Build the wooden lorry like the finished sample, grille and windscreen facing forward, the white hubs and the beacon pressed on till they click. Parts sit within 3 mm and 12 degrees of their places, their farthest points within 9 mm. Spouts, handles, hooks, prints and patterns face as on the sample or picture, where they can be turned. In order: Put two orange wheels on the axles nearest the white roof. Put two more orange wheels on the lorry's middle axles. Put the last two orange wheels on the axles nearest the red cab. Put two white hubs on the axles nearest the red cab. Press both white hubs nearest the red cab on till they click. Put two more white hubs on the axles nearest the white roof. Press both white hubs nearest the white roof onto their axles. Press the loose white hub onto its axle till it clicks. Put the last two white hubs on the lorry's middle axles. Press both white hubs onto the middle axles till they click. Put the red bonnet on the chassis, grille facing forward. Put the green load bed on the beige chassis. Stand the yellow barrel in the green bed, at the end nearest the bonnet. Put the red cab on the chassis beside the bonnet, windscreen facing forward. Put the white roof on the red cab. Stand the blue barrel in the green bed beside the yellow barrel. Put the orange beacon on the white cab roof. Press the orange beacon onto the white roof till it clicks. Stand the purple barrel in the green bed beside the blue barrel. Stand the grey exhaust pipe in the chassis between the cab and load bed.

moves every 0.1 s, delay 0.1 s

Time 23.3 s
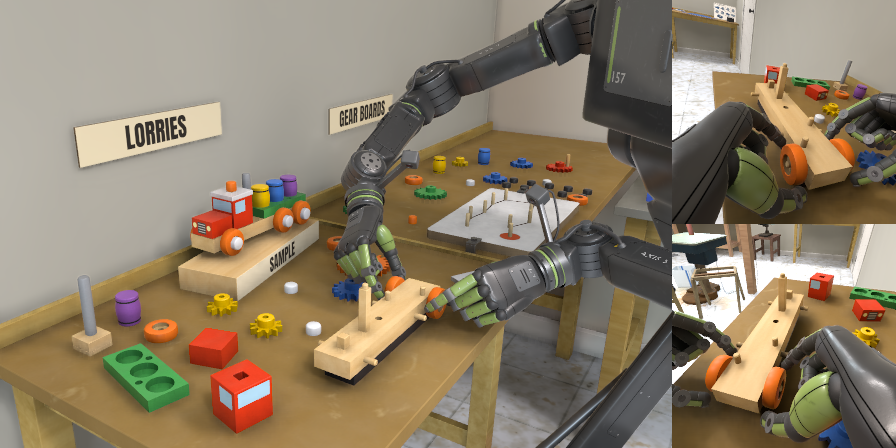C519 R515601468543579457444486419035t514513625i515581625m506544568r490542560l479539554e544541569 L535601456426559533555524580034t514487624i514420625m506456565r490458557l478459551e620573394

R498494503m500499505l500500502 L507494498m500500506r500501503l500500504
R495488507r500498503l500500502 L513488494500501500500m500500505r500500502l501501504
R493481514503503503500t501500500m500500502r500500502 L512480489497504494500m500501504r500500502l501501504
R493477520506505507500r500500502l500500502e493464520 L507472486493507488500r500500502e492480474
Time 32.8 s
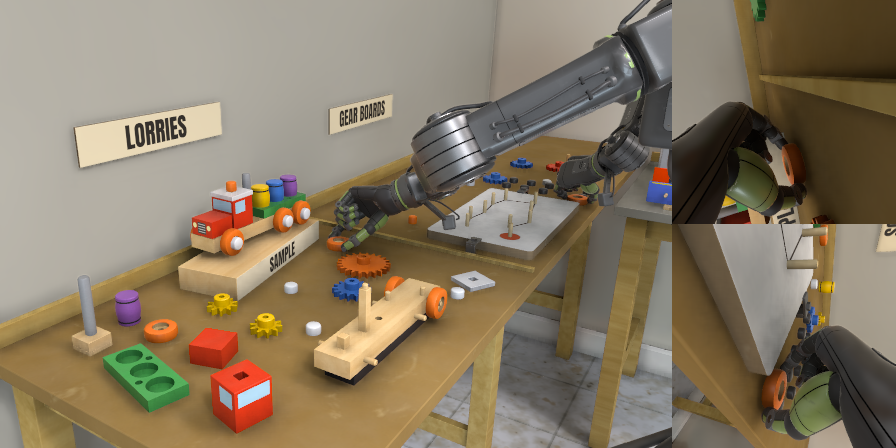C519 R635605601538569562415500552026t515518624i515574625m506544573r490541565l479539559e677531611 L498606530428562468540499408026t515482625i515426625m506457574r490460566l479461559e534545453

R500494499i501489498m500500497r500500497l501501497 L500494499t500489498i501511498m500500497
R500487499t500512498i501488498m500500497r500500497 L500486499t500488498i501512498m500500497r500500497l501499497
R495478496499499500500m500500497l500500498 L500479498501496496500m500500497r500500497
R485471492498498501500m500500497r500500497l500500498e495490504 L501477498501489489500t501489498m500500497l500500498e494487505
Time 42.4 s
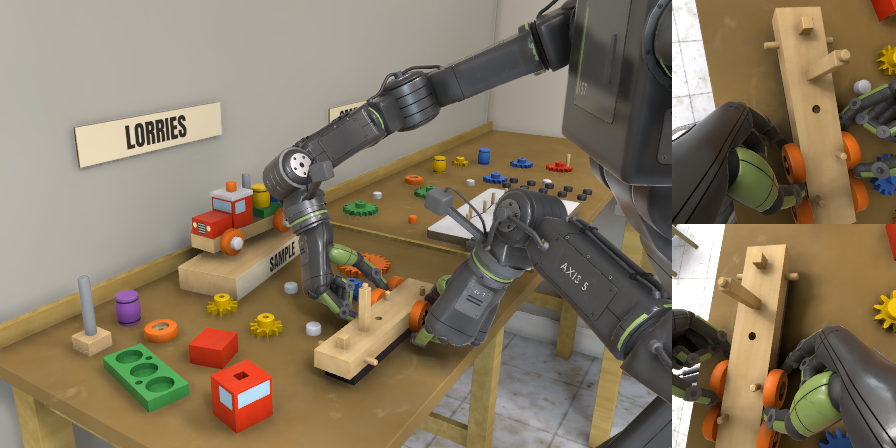C519 R508601456582557498456562435026t514519624i515574625m506545563r490542556l478542551e527540527 L526601444477557579539431561025t516481625i516427625m506455563r490457556l478458551e579572355

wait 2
Rt501506499i501494499 Lt500494499i500506499
Rt500499500i500499500 Lt499500500i500501500
Rt500498500i500502500 Lt500502500i500498500
R501499500t500496500i500504500 Lt500504500i500496500
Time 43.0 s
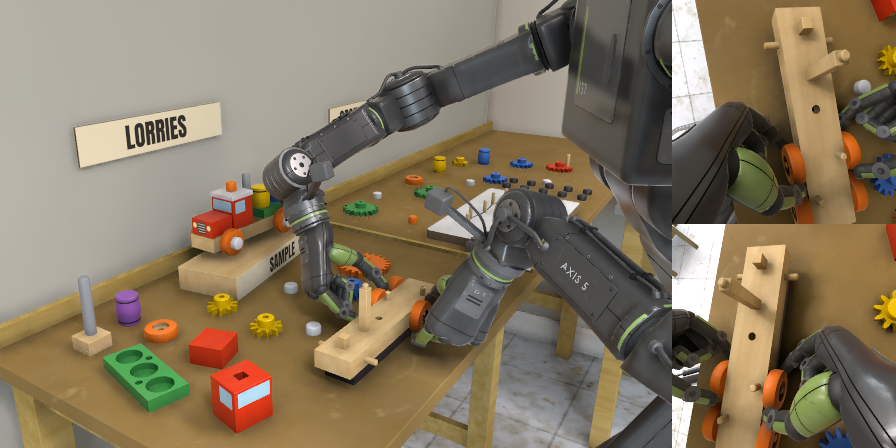C519 R508601456582557498456562435029t514517624i515575625m506545563r490542556l478542551e527540527 L527601444477557579539431561027t515483625i515426625m506455563r490457556l478458551e579572355

Rt500495500i500506500m500499503r500499502l500499501 Lt500506500i500494500m500501503r500501502l500501501
R501499500t500497500m500499507r500498506l501497503 Lt500504500i500495500m500500506r501504504l501502504
Rm500498507r500500505l500499504 Lm500500506r500501505l500501503
Rt501500500m500500506r500500503l500499503 Lm500500506r500501503l501502505
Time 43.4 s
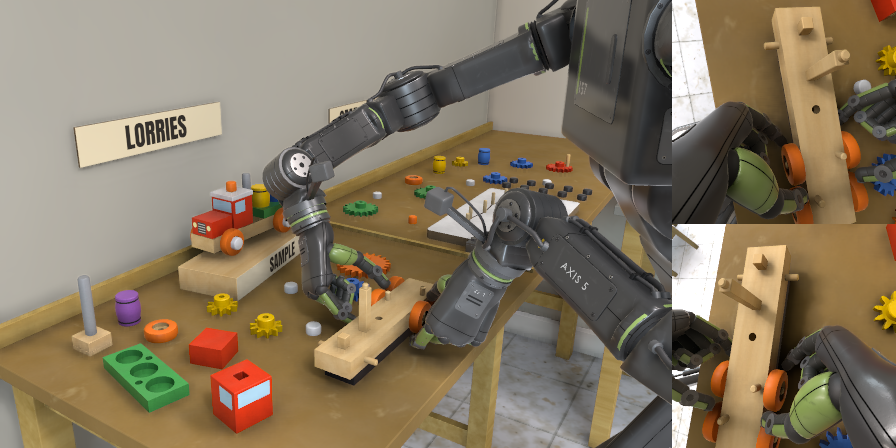C519 R508601456582557498456562435034t514513624i515581625m506543569r490541560l478540554e527540527 L527601444477557579539431561034t515488625i515421625m506456568r490460559l478459554e579572355

R497496501m500500505r500500502l501499505 L502497497m500501505r500499504l500500503
R490491501r500500502 L503493492t500499500i499498500m500501504l500500503
R487487510500502502500r500500502l501500504 L503488485499503500500r500499503l500500502
R490485527501505506500r500500502l500500502e503486528 L501484478497508499500r500500502e488477473
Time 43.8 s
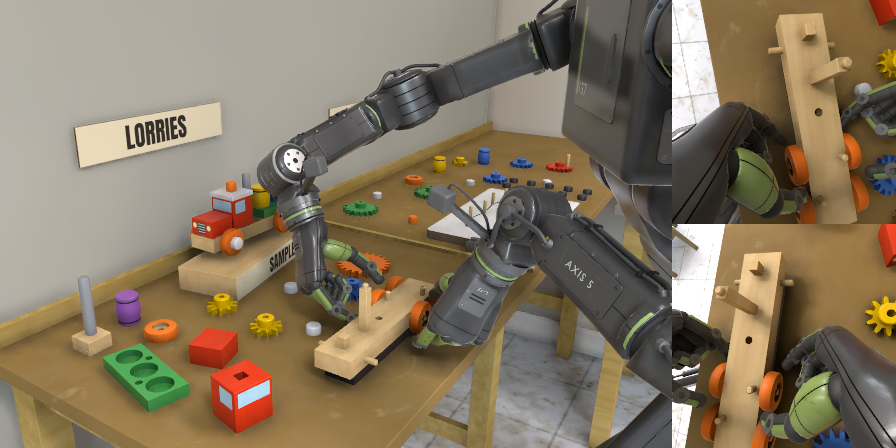C519 R504598457582558498455561435034t515513624i515581625m506543574r490541563l479539558e527538527 L527599440479557579540431560034t515487625i515419625m506457573r490459563l478460558e579570351

R497485545503507509500r500500502e512482550 L497481475494514498500
R506488556503509512500e523483562 L491479474491520498500r500501501l501500501
R512491561504510513500r500500501e533484564 L484479475489523498500r500501501
R515492561506510512500r500499501e538482558 L479479477489524499500l501501501
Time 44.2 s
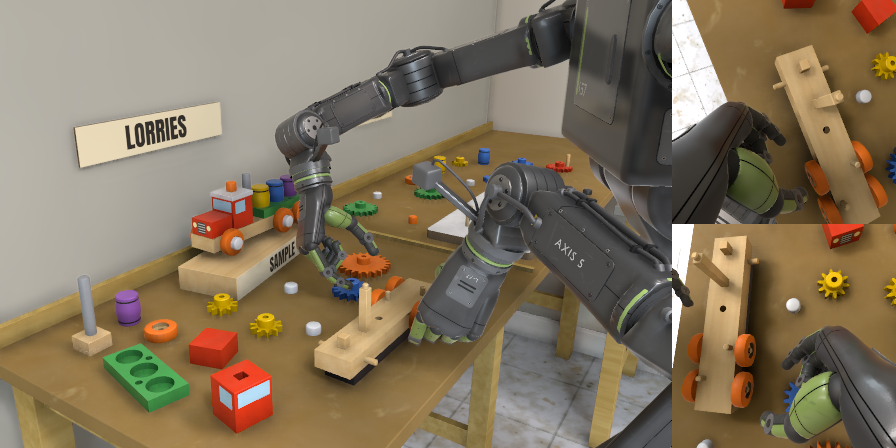C519 R504593479570571491437555445034t515513624i515581625m506543574r490541565l478539560e536530553 L524591429502567574554437556034t515487625i514419625m506457574r490459565l479460559e568555339

R516493560507510512500e541481551 L475480480489524499500
R516493559508510512500 L471481483489523499500i501500500r500500501
R516494559509511511500 L469483487489523500500
R516495559509511510500 L467485490488523501500
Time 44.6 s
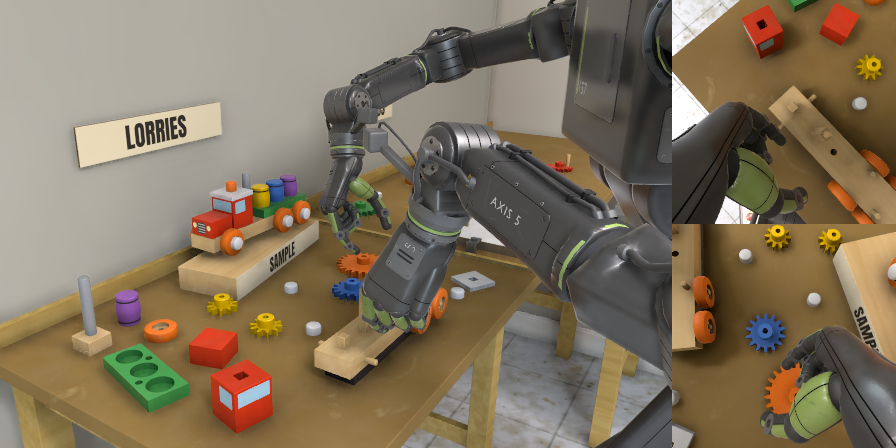C519 R509591502556582490422548461034t515513624i515581625m506543574r490540566l478539560e550524569 L514584421523577560569444545034t515487625i515419625m506457574r490460566l479461560e559547337

R517495559510511510500 L465486494488523502500
R517495558512512509500 L464488497488523502500
R516496558513512508500 L464490498488523503500
R516496558513512508500 L462491500488522505500
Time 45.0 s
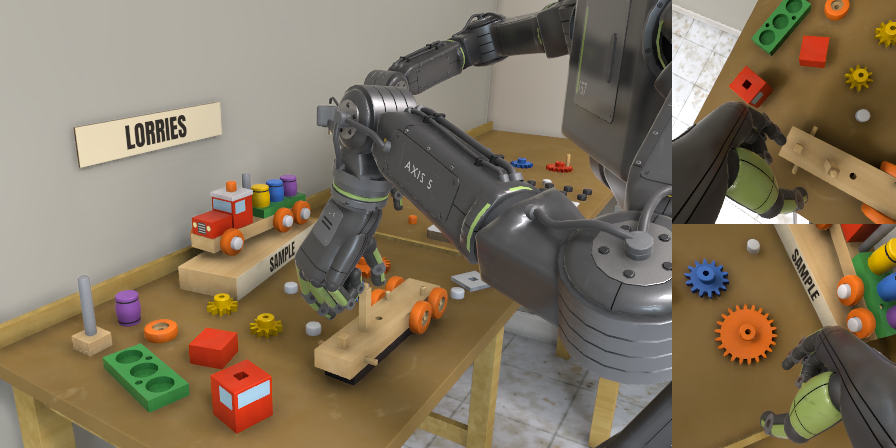C519 R516590532540592497409539486034t515513624i515581625m506543574r490540566l478539560e577516584 L497579417539587530585453525034t515487625i515419625m506457574r490460566l479461560e541543346

R516496557514513507500 L462492502488522506500
R516497556515514506500 L463494504488522506500
R516497556515514505500 L463495506488522507500
R516498557515513503500 L462497508488522508500
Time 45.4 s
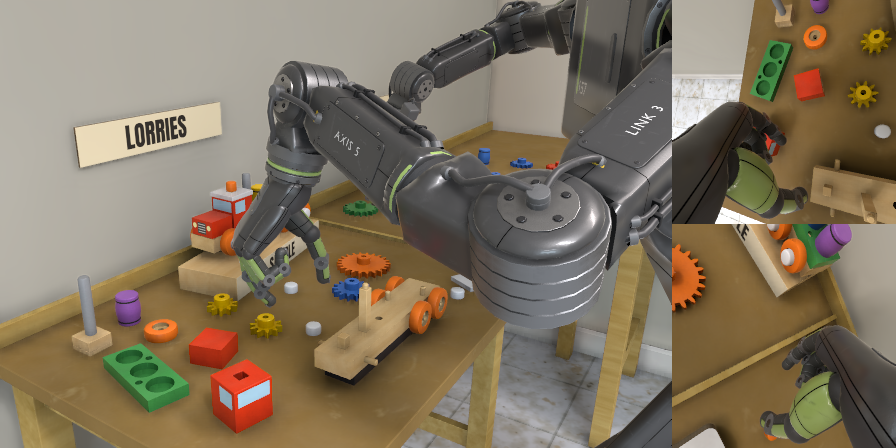C519 R523589558531595510405530513034t515513624i515581625m506543574r490540566l478539560e594510587 L479577418537593500593463503034t515487625i515419625m506457574r490460566l479461560e528538357

R516498557516514502500 L462498509489522509500
R515498557517515501500 L463500510489522509500
R515499556517515500500 L464502512489521510500
R515499556517515499500 L465504515490521511500
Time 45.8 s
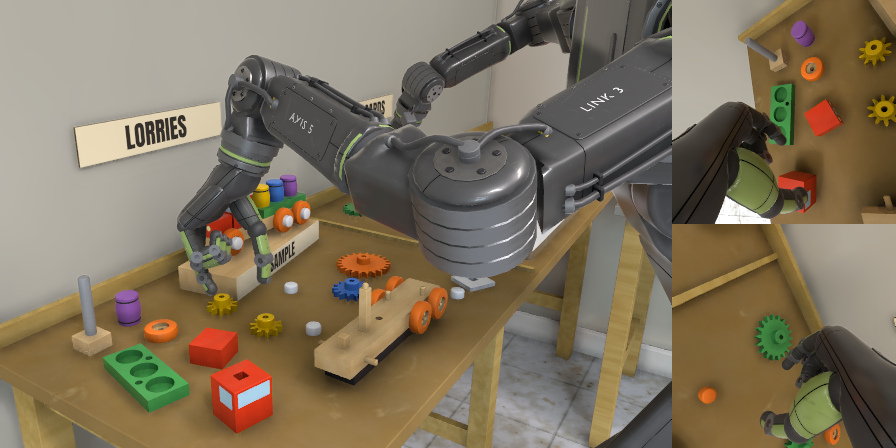C519 R529588584533591525411521540034t515513624i515581625m506543574r490540566l478539560e601507587 L462577421521594474593473477034t515487625i515419625m506457574r490460566l479461560e520534368

R515500557516515498500 L466506517491522512500
R514500557516516497500 L467509519492521513500
R514501557517516496500 L469512521493521514500
R514502557516516495500 L472515524494521514500e496503518
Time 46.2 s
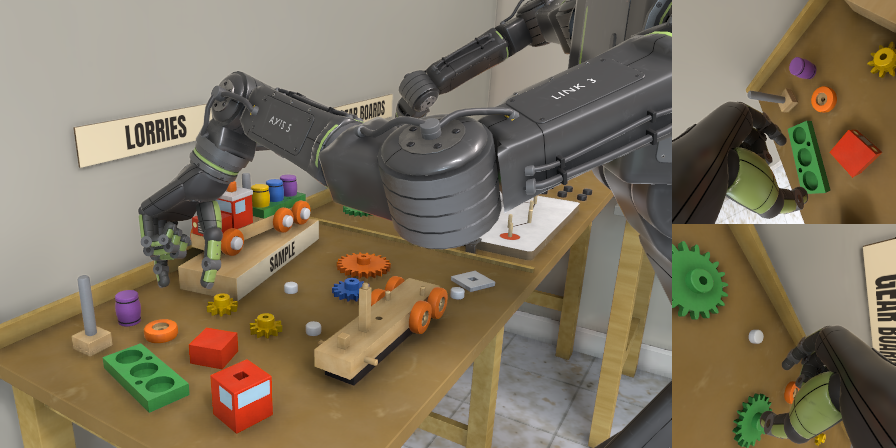C519 R536588611545582537425512565034t515513624i515581625m506543574r490540566l478539560e600508587 L445581429494591459586484451034t515487625i515419625m506457574r490460566l479461560e517534377

R514503557515517493500 L477520527495521515500e498506517
R514504557515518492500 L483523529495521516500
R513509552514516492500e468517497 L490527528496519515500
R511517543512513493500e462519495 L497529524498516512500
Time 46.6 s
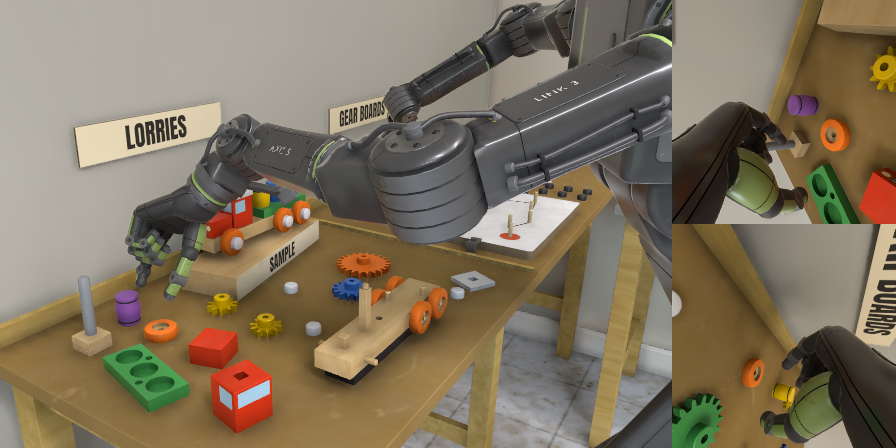C519 R543591636563567539445504584034t515513624i515581625m506543574r490540566l478539560e589514586 L435590441462582458569495428034t515487625i515419625m506457574r490460566l479461560e516537385

R506514528508509495500e470517494 L502523517500511508500
R502506510504504498500 L503511507501505504500
hold
hold
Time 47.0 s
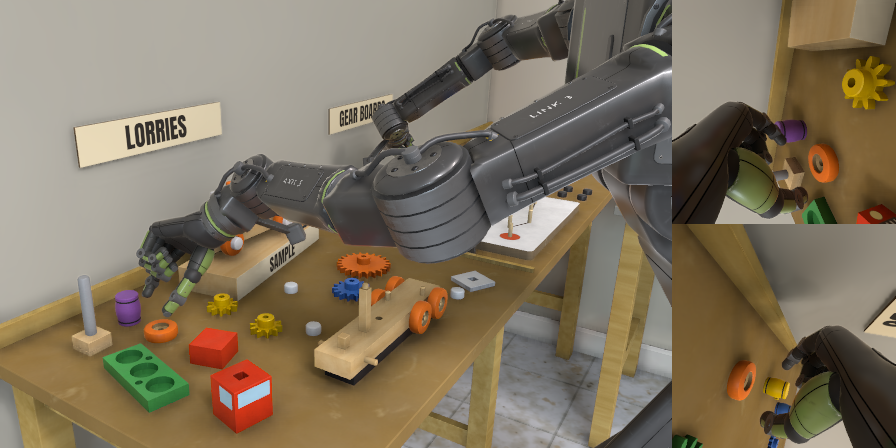C519 R544595643569561538453499588034t515513624i515581625m506543574r490540566l478539560e582518585 L435596446452579462562500422034t515487625i515419625m506457574r490460566l479461560e518541386

hold
hold
hold
R499499499 L500499498
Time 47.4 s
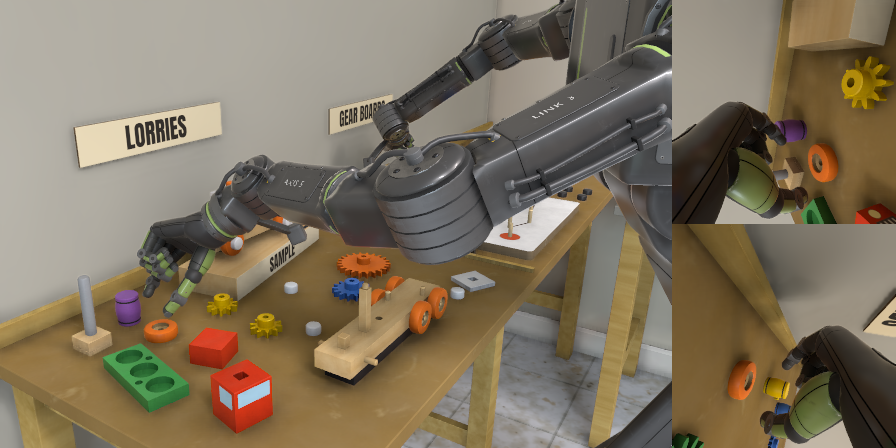C519 R544595643569561538452499588034t515513624i515581625m506543574r490540566l478539560e582518585 L435596446452579462562500422034t515487625i515419625m506457574r490460566l479461560e518541386

hold
L501499498
R501498498
hold
R501501499t500497500i500502500 L501501499t500503500i500498500
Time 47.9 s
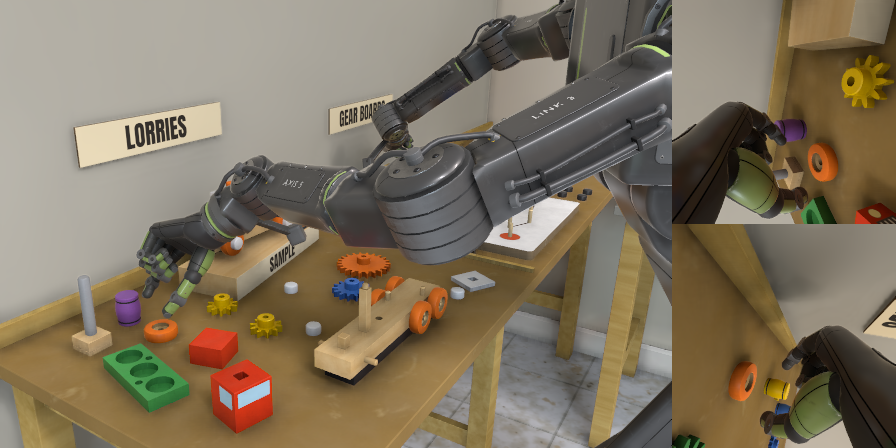C519 R544595643569561538452499588034t515513624i515581625m506543574r490540566l478539560e582518585 L435596446452579462562500422034t515487625i515419625m506457574r490460566l479461560e518541386

R501512498 L501513498
R501523498i500502500 L502524498
R501522498 L502523499499500500500
R501515498 L501515499
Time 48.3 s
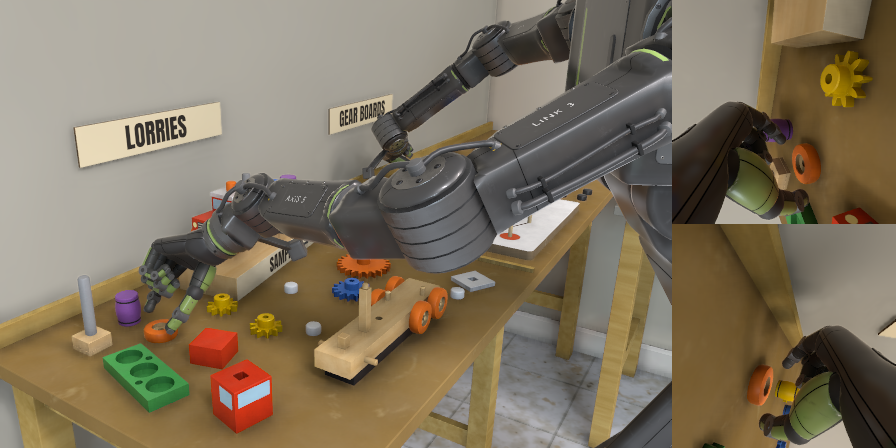C519 R544603643569561538452500588038t515510624i515583625m506543574r490540566l478539560e578522583 L435604446452579461562499422037t515490625i515417625m506457574r490460566l479461560e519545388

R501506499 L501507499
hold
R501498499
hold
